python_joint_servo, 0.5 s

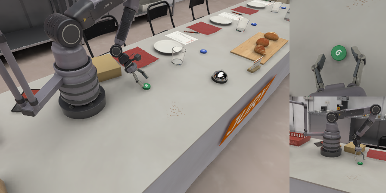R joints -59 70 143 -134 63 33, 251 173 40, 69 -9 -71, -12 -99 1, 64. Camera 380 -555 590, -13 74 -66, 98 18 1
arm.servo_j([-1.035, 1.223, 2.487, -2.340, 1.103, 0.575])
arm.gripper.move(0.064)

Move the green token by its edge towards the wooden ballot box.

arm.servo_j([-1.009, 1.262, 2.447, -2.359, 1.106, 0.562])
arm.gripper.move(0.065)
